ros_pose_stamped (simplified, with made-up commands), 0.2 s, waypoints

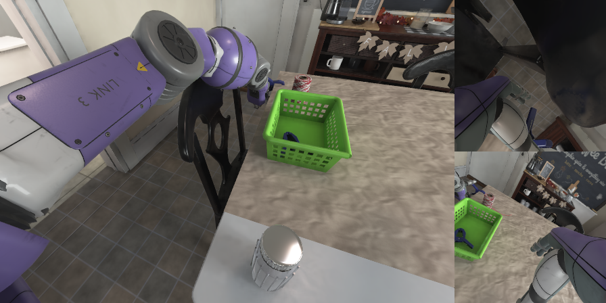R 521 -117 211, 0 0 -100, 100 0 0, 96, tips 15 -12 123, 21 106 124, 4 106 125, -13 107 122. L 891 281 -10, 99 2 -16, 17 -9 98, 96, tips 15 13 123, 24 -106 124, 7 -106 126, -10 -40 66. Camera 251 43 312, 61 38 -70, 52 -85 0
right_pose: {position: {x: 0.5207, y: -0.1167, z: 0.2111}, orientation: {x: 0.708, y: 0.707, z: 0.002, w: 0.000}}
right_gripper: {position: 0.0960}
right_thumb: {thumb_x: 0.0149, thumb_y: -0.0120, thumb_z: 0.1231}
right_index: {index_x: 0.0211, index_y: 0.1056, index_z: 0.1242}
right_middle: {middle_x: 0.0039, middle_y: 0.1063, middle_z: 0.1253}
right_ring: {ring_x: -0.0126, ring_y: 0.1067, ring_z: 0.1216}
left_pose: {position: {x: 0.8913, y: 0.2813, z: -0.0096}, orientation: {x: 0.560, y: 0.518, z: 0.482, w: 0.430}}
left_gripper: {position: 0.0960}
left_thumb: {thumb_x: 0.0153, thumb_y: 0.0125, thumb_z: 0.1229}
left_index: {index_x: 0.0237, index_y: -0.1060, index_z: 0.1242}
left_middle: {middle_x: 0.0066, middle_y: -0.1059, middle_z: 0.1258}
left_ring: {ring_x: -0.0099, ring_y: -0.0404, ring_z: 0.0659}

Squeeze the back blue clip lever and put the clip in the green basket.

right_pose: {position: {x: 0.5209, y: -0.1166, z: 0.2110}, orientation: {x: 0.707, y: 0.707, z: 0.000, w: 0.000}}
left_pose: {position: {x: 0.8906, y: 0.2811, z: -0.0094}, orientation: {x: 0.560, y: 0.518, z: 0.483, w: 0.430}}
left_thumb: {thumb_x: 0.0152, thumb_y: 0.0127, thumb_z: 0.1232}
left_index: {index_x: 0.0236, index_y: -0.1055, index_z: 0.1245}
left_middle: {middle_x: 0.0066, middle_y: -0.1060, middle_z: 0.1257}
left_ring: {ring_x: -0.0099, ring_y: -0.0404, ring_z: 0.0660}
